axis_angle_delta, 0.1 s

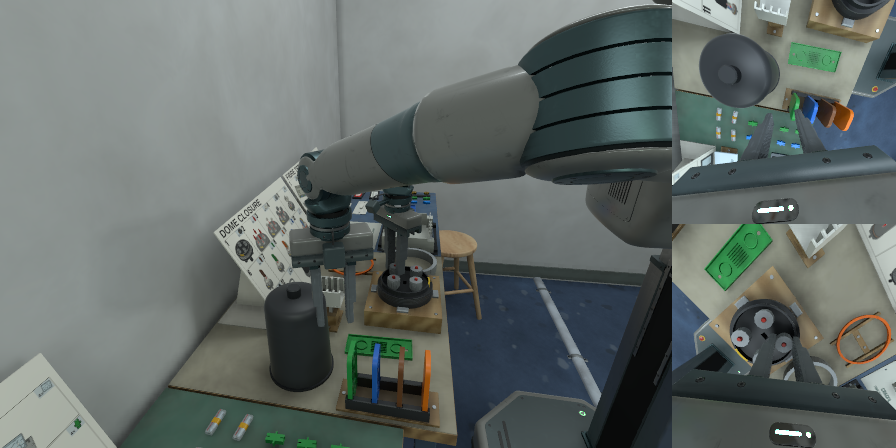R 562 -17 105, 0 0 -100, 69 -73 0, 30. L 648 307 193, 0 0 -100, -94 -34 0, 40. Base. Camera 522 797 601, 21 -89 -41, -98 -21 -4

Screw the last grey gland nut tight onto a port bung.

right position: -0.2 0.0 -0.1; rotation: 0.00 0.00 -1.00 33.0; gripper: 1.9
left position: 0.0 0.0 0.0
base: 0.0 0.0 0.0
